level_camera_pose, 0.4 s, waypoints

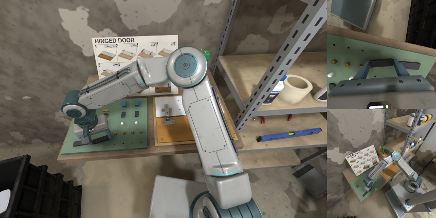R -271 573 310, 0 100 0, -93 0 -37, 68. Base. Camera 586, 0 77 64, 100 0 0
R432643327500600500407500463068 B500500500

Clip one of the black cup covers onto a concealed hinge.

R432643327500600500407500463053
